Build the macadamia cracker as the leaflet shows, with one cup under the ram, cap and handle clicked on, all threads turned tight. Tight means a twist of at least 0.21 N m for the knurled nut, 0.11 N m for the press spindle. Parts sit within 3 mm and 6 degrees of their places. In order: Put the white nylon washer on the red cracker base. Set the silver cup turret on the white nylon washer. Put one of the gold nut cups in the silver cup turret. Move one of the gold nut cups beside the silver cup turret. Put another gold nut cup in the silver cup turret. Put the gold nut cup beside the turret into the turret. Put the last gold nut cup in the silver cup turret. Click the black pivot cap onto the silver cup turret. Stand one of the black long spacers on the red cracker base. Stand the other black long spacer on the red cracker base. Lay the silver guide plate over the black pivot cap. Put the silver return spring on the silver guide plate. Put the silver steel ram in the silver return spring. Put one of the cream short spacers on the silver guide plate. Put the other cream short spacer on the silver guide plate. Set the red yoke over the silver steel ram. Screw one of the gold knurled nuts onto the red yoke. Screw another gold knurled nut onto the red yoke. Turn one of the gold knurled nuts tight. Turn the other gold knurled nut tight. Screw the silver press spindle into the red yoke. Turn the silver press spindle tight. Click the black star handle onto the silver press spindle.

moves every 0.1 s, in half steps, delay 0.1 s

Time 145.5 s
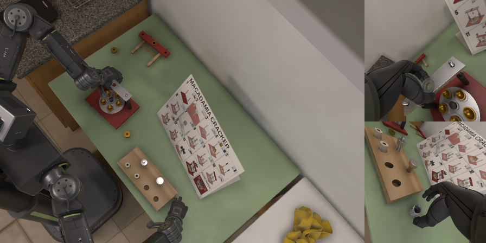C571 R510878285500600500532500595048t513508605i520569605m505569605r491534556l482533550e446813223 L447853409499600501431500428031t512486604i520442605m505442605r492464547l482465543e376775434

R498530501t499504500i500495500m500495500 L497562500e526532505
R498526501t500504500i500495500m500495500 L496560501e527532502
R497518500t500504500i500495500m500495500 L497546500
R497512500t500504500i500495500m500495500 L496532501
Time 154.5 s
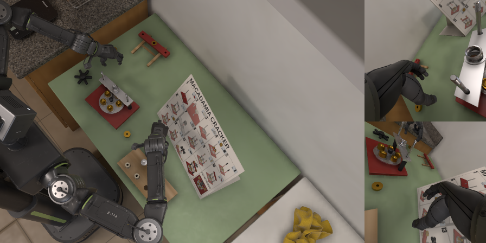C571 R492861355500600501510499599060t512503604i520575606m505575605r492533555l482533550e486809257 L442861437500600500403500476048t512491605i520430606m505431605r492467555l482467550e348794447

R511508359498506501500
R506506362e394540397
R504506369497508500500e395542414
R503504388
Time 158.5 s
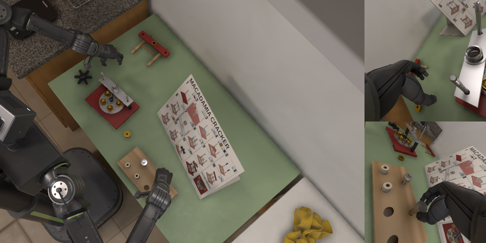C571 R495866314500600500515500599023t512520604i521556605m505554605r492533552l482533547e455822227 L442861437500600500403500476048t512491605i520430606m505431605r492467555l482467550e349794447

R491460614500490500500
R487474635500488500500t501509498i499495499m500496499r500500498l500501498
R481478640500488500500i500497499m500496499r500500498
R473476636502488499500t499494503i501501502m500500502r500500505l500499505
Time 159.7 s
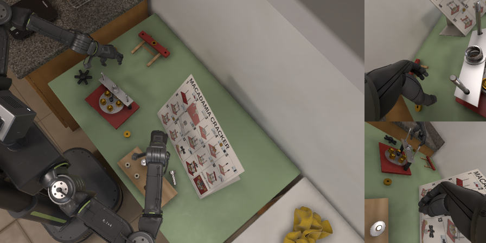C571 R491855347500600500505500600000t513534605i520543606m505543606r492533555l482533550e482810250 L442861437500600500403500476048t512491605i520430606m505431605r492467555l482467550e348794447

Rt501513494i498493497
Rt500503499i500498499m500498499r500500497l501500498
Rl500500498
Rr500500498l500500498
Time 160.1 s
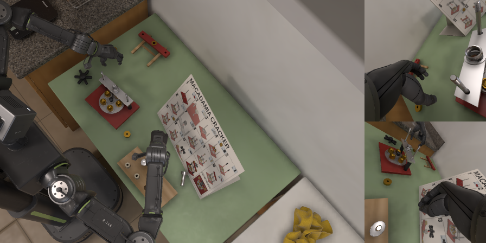C571 R491855347500600500505500600000t513536604i520542605m506541605r492533553l483533548e482810250 L442861437500600500403500476048t512491605i520430606m505431605r492467555l482467550e348794447

R502500496500504500500t500502499i499499500m499500500
R516504488502516499500t500495500i500505501m500507501r500500501l500500501
R530510477504528499500t500486500i501514501m500516501
R543514467509540498500t500483500i500517500m500518500
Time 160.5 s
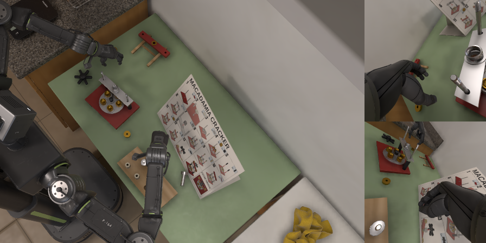C571 R492855347500600500509500600000t513533604i520545606m505546605r492533552l482533547e482811250 L442861437500600500403500476048t512491605i520430606m505431605r492467555l482467550e348794447

R549516463509546498500t500487500i500514499r500500502l500500501
R553518460510548500500t500493500i499508499l500500501
R554518462510548500500l500500502
R554518462510550500500r499500501
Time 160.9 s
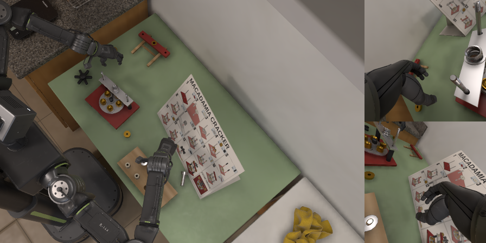C571 R500858341501600505534495594031t513518604i520561605m505561605r492533554l482533548e477813244 L442861437500600500403500476048t512491605i520430606m505431605r492467555l482467550e348794447

R551520461510550500500
R547520462511550502500r500501501l500500501
R543520465511548502500r500501501
R542520466511548502500
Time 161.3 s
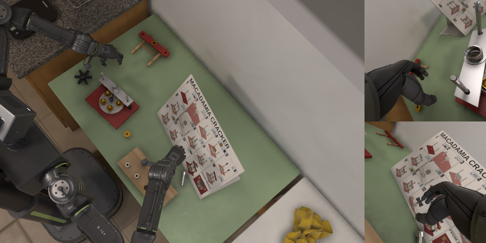C571 R509862335502599511558490581032t513517604i520562605m505561605r492533555l482533550e473815240 L442861437500600500403500476048t512491605i520430606m505431605r492467555l482467550e348794447

R540522467512548503500
R536522468511548504500
R531522469512548506500
R527520469512548506500
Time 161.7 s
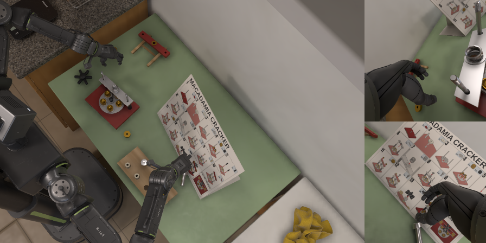C571 R516865330504598517578487561032t513517604i520562605m505561605r492534555l482533550e471815238 L442861437500600500403500476048t512491605i520430606m505431605r492467555l482467550e348794447

R520520470512550506500
R515518471512550506500
R509516473512548509500
R505514474512548509500
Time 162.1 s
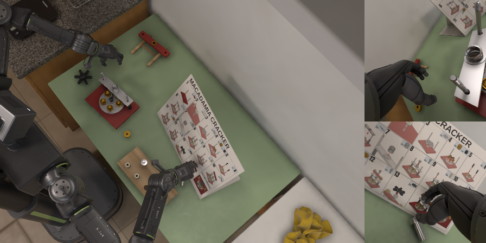C571 R520869325505597523592487536032t513517604i520562605m505561605r492534556l482533550e470816237 L442861437500600500403500476048t512491605i520430606m505431605r492467555l482467550e349794447

R499514473512548509500
R497514472511548512500e497506500
R494514472511546512500e497508500
R493512475511546512500e500508500
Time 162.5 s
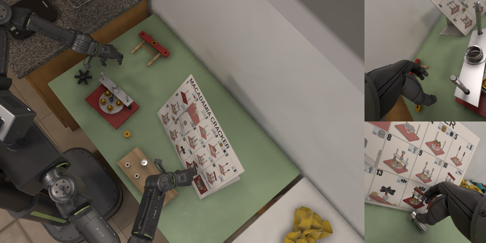C571 R520871321506596528599491510032t513517604i520562605m505561605r492534556l482533550e469816236 L442861437500600500403500476048t512491605i520430606m505431605r492467555l482467550e349794447

R493512475511544512500
R493510478510538510500
R494510482507530510500
R496512488505522506500
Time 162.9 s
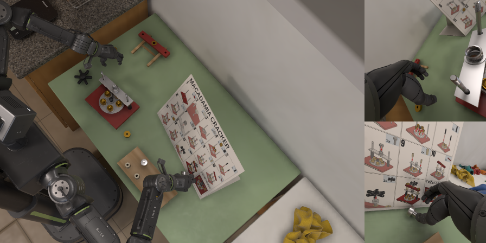C571 R519873317507594532599497486032t513517604i520562605m505561605r492534556l482533550e469817236 L442861437500600500403500476048t512491605i520430606m505431605r492467555l482467550e348794447

R498512494502514503500
R498510497501508502500
hold
hold
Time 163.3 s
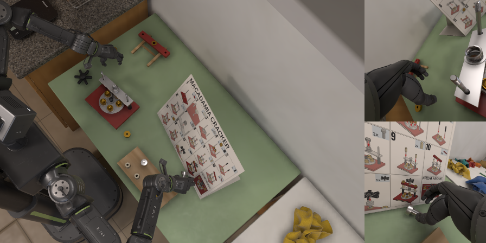C571 R519875316508594533597500477032t513517604i520562605m505561605r492534556l482533550e469817236 L442861437500600500403500476048t512491605i520430606m505431605r492467555l482467550e348794447

hold
R498510501500496500500
R498522501500492500500
R497534500500490500500
R497538500500492500500
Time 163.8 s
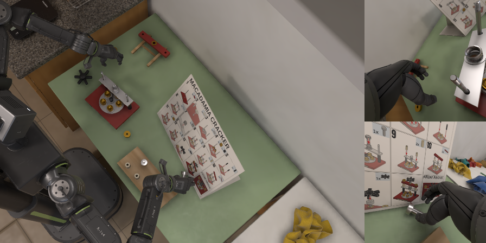C571 R519877317507594534598500479032t513517604i520562605m505561605r492534556l482533550e470817237 L442861437500600500403500476048t512491605i520430606m505431605r492467555l482467550e348794447

R497536500500494500500
R499532498
R497524500
R497516500
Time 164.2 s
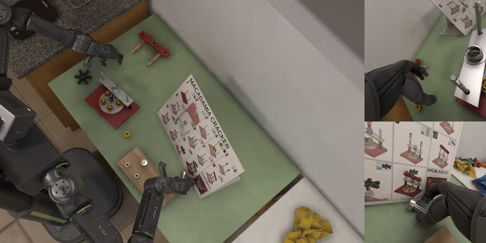C571 R519883317506594534598500483032t513517604i520562605m505561605r492534556l482533550e471817237 L442861437500600500403500476048t512491605i520430606m505431605r492467555l482467550e348794447

R497508500
hold
hold
hold
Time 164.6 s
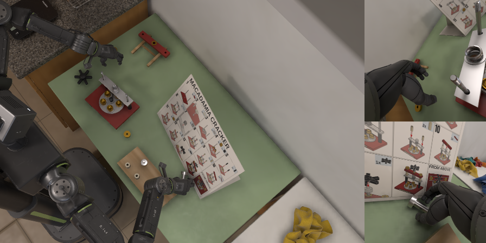C571 R519885317506594534599500483032t513517604i520562605m505561605r492534556l482533550e471817238 L442861437500600500403500476048t512491605i520430606m505431605r492467555l482467550e348794447

Rt500502500i500498500m500497500
Rt500505500i500496500m500495500
Rm500495500
Rt500504500i500496500m500495500
Rt500503500i500496500m500495500
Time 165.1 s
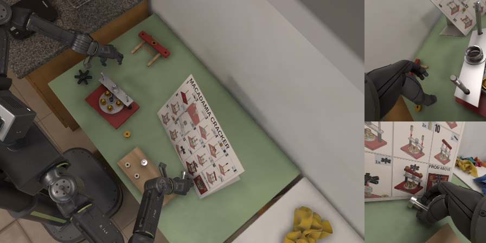C571 R519886317506594534599500483023t513521604i520558605m505556605r492534556l482533550e471817238 L442861437500600500403500476048t512491605i520430606m505431605r492467555l482467550e348794447

Rt500503500i500496500m500495500
Rt500503500i500496500m500495500
Rt500504500i500496500m500495500
Rt500504500i500496500m500499500
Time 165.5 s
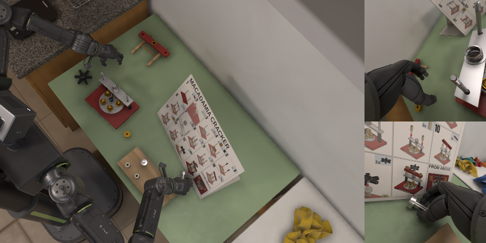C571 R519885316506594534599500483015t513524604i520553605m505551606r492534556l482533550e471817238 L442861437500600500403500476048t512491605i520430606m505431605r492467555l482467550e348794447

Rt500499500i500496500
Ri500495500m500500499
Rt500507498i500498499m500495498
Rt501516496i499497499m500493498r500500498l500500498
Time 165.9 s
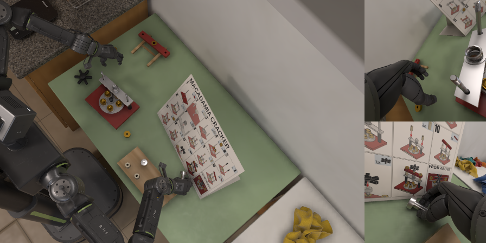C571 R519885316506594534599500483014t513523605i520549606m505550605r492534556l482533550e471817238 L442861437500600500403500476048t512491605i520430606m505431605r492467555l482467550e348794447

Rt502520494i499496498m500492497l501500498
Ri499494497m499492496r500500497
Ri499492497m499490495l501500498
Rr500500498
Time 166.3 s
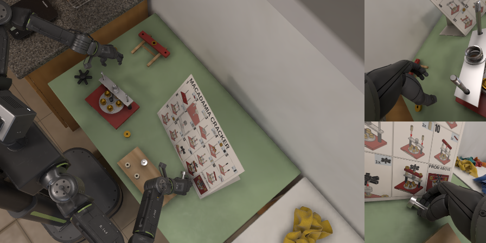C571 R519886317506594534599500483011t513527604i520550605m505550605r492534553l483533548e471817238 L442861437500600500403500476048t512491605i520430606m505431605r492467555l482467550e348794447

Rr500500498l500500498
hold
Rr500500498l500500498
hold
R497490500r500500498l500501498 Lt500504500i500497500m500496500
R496478498
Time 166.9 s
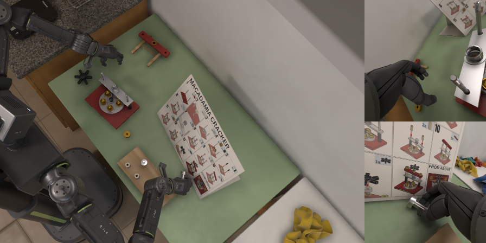C571 R519886316506594534599500483011t513526604i520550605m505550605r492534550l482533545e471817238 L442861437500600500403500476048t512491605i520430606m505431605r492467555l482467550e348794447

R491466502501496502500
R483464510502490506500r500501499l500501499
R475466524501482512500
R471470537503474518500
